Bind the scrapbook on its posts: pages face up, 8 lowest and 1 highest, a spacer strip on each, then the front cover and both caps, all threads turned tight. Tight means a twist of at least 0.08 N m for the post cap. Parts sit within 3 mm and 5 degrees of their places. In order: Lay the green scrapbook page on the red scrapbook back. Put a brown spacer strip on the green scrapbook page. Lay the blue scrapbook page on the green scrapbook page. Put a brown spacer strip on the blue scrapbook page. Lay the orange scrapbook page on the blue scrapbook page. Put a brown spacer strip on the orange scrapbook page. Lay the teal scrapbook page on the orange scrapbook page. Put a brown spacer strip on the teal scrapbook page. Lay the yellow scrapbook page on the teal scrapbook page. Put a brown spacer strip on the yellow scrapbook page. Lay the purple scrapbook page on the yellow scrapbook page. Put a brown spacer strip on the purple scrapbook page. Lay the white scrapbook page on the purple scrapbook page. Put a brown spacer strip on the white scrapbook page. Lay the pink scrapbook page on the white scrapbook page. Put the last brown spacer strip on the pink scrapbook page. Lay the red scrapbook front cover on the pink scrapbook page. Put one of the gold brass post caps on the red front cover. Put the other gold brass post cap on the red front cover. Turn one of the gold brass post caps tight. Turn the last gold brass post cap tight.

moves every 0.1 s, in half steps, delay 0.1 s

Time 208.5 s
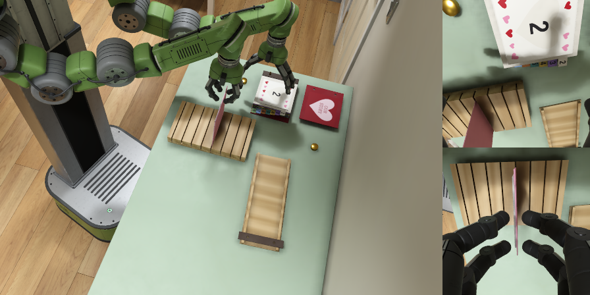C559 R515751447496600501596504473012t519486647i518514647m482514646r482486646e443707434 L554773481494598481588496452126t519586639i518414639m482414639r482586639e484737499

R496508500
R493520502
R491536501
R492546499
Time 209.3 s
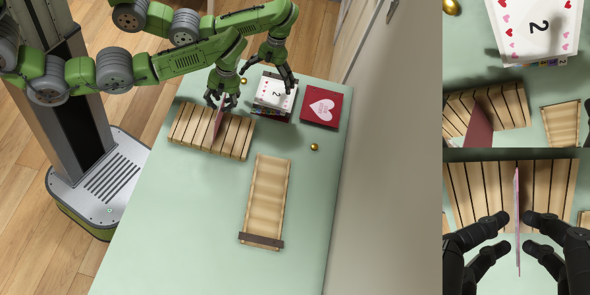C559 R514763447496600501596504473012t519486647i518514647m482514646r482486646e441715434 L553773481494598481588496452126t519586639i518414639m482414639r482586639e484737499

R496508500
R496500499498498499500
hold
Rt500502500i500499500m500499500r500501500
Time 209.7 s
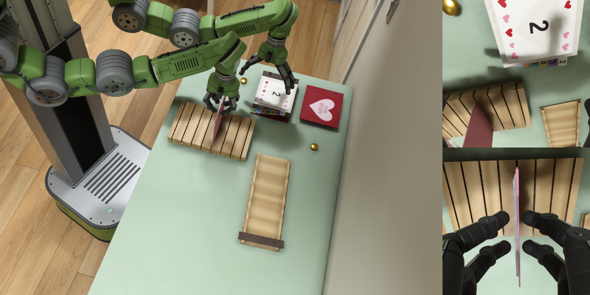C559 R514766447496600501596504473012t519486647i518514647m482514646r482486646e441717434 L554773481494598481588496452126t519586639i518414639m482414639r482586639e484737499

Rt500506500i500495500m500496500r500505500
hold
Rt500506500i500495500m500495500r500505500
Rt500506500i500495500m500495500r500505500
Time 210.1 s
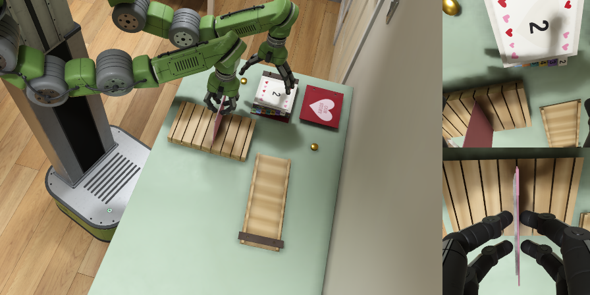C559 R514766447496600501596504474004t519490647i518511647m482512646r482489647e441717434 L554773481494598481588496452126t519586639i518414639m482414639r482586639e484737499

Rt500501499i500499500m500495500r500505500
Rt500504498i500496498m500497499r500502499
Rt500514493i500482491m500483492r500516492
Rt500523488i500470483m500471483r500528483
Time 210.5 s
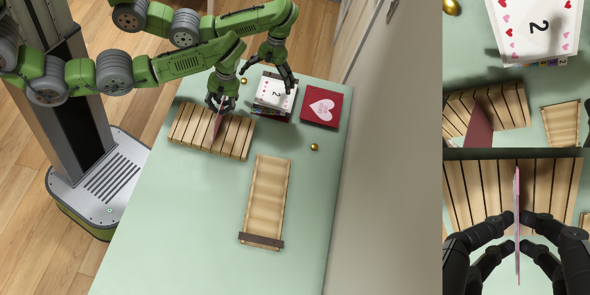C559 R514766447496600501596504474002t519492647i518510647m482509647r482492647e441716434 L553773481494598481588496452126t519586639i518414639m482414639r482586639e484737499

Rt500527484i500464476m500465476r500534477
hold
hold
R497490501m500466477 L500494487500502500500
R498478499 L503492475
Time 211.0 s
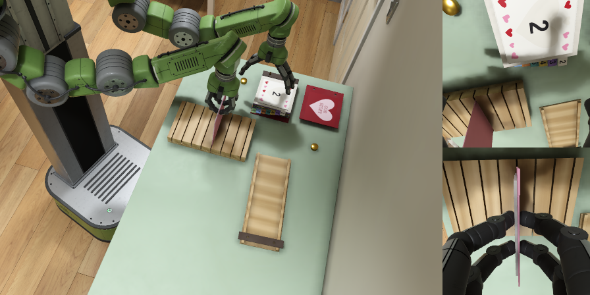C559 R514766447496600501596504474000t519494647i518508646m482508646r482494646e441717434 L554773481494598481588496452126t519586639i518414639m482414639r482586639e484737499

R498456499e504490500 L502492477e507486492
R501436498502502501500e508494501 L500494487e504488495
R515424493504510500500 Le503494499
R535424485511520500500 L498498499
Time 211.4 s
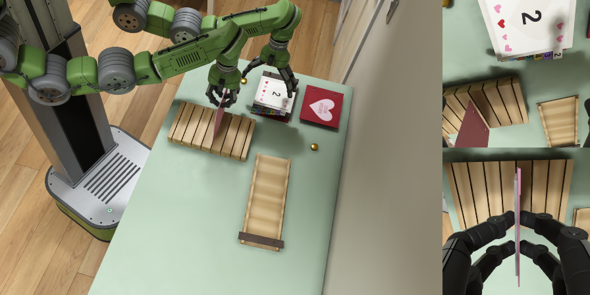C559 R515755446497600502596503472000t519494647i518509646m482508646r482494646e443715434 L555773477494598481587496452126t519586639i518414639m482414639r482586639e485734498

R557444479522538498500
R570472473535554498500
R562500476548558497500
R543520482556558498500
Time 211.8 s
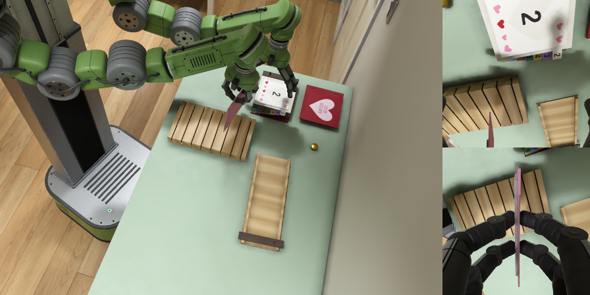C559 R529745443501598522583512445000t519494647i518509646m482508646r482494646e452702428 L555773477494598481587496452126t519586639i518414639m482414639r482586639e485734498

R525538490561556502500
R516548497562556506500
R510560502561554514500
R507564505561552520500
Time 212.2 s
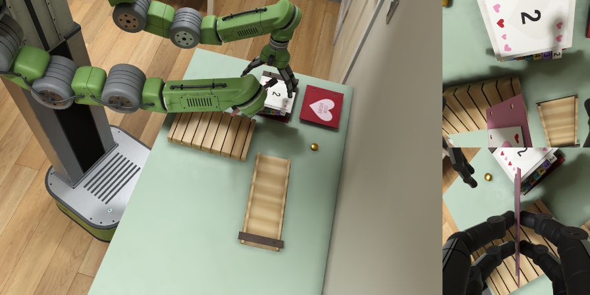C559 R535754442514579559554544428000t519494647i518509646m482508646r482494646e450710416 L555772477494598481587496452126t519586639i518414639m482414639r482586639e485734498

R501566509559550526500
R498568512559550531500e480544480 Le504502500
R498564512560548533500e480548486
R498556516559546531500
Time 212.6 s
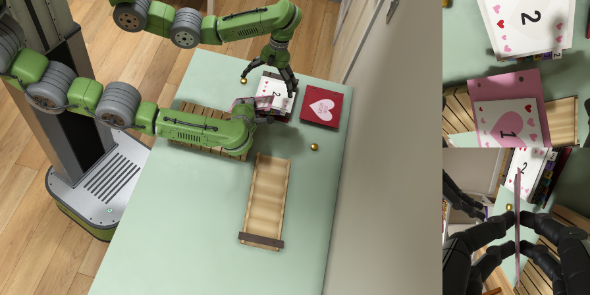C559 R537767445526552581515581443000t519494647i518509646m482508646r482494646e446720410 L555773477494598481587496452126t519586639i518414639m482414639r482586639e485735498

R503542520555540518500
R507528522549536506500
R505516515533524497500
R502506507515512495500
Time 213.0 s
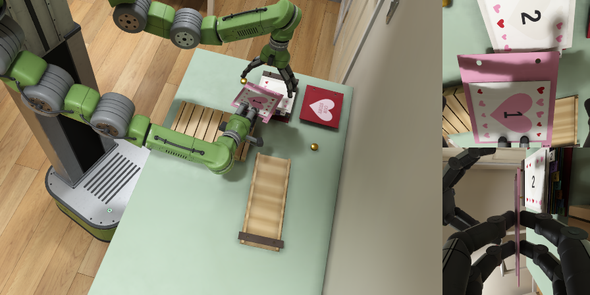C559 R539775449545524586492597477000t519494647i518509646m482508646r482494646e441731410 L555773477494598481587496452126t519586639i518414639m482414639r482586639e485735498

R501498503
R497498501501502498500
hold
hold
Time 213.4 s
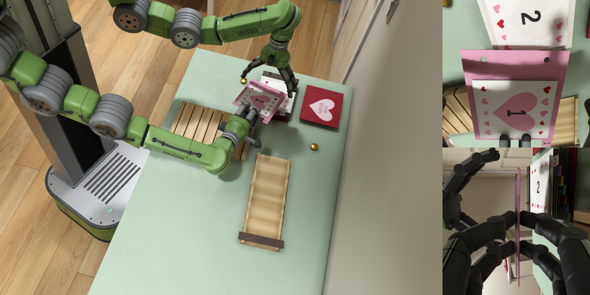C559 R540775450548520585494598481000t519494647i518509646m482508646r482494646e439734411 L555773477494598481587496452126t519586639i518414639m482414639r482586639e485735498

L494508498499500502500
L495522496e502506501
L494534493499500502500e498510499
L495538492t500498502i500501501m500504503r500498502e496514499
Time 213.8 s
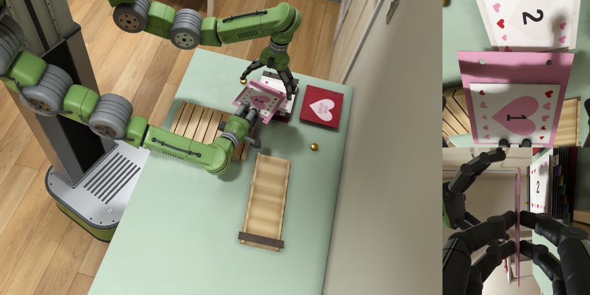C559 R540775450548520585494598481000t519494647i518509646m482508646r482494646e439734411 L555776476493598481587497452126t519586639i518414639m482414639r482586639e485736498

L494530493t500492505i500506505m500510506r500492505
L495516496t500488507i500510507m500514507r500488507
Lt500489506i500512507m500514505r500487506
L496500499t500492503i500513504m500505502r500489503
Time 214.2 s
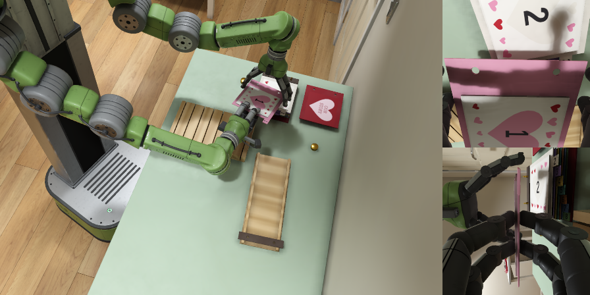C559 R540775450548520585494598481000t519494647i518509646m482508646r482494646e439734411 L554782475492598481587497452126t519577645i518420644m482424645r482578644e484738497

Lt500500499i500506502m500498499r500502499
Lt500504498i500502501m500508503r500494502
Rt500519489i500472484m500473484r500525485 Lt500499500i500508504m500515505r500488505
Rt500507497i500490496m500490496r500509496 L497498501t500494502i500515505m500519505r500481506
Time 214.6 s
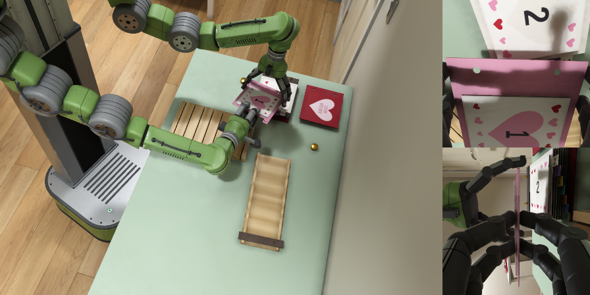C559 R540775450548520585494598481000t519494647i518509646m482508646r482494646e439734411 L554782475492598481587497452126t519577644i518425646m482425645r482576645e484739497

R497498503t500499500i500501500m500501500r500499500 L499498504i500515505m500519505r500480506
R498498506t500499500i500501500m500501500 L500498504
Rt500499500i500501500m500501500r500499500 L500498504
R491496490t500498499i500502499m500502499r500499499 L503500510
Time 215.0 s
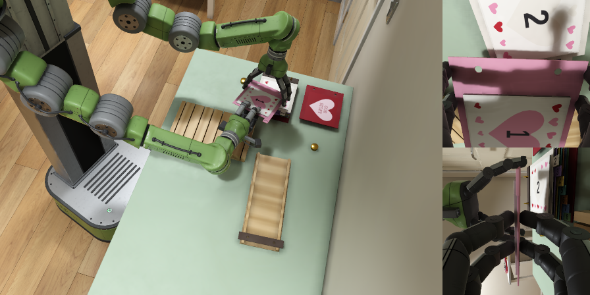C559 R541775450548520585494598481003t519492647i518511647m482510647r482491646e439734411 L554782476492598481587497451126t519576645i518427647m482427646r482575645e484739497

R481492471 L505500515
R473486445496502499500t500492500i500507500m500507500r500493500 L512504524504496500500i500512504
R471484423488504498500t500487500i500512500m500513500r500487500 L523512536509490499500
R481482401475510497500t500483500i500516501m500517501r500482501 L542522558519480494500
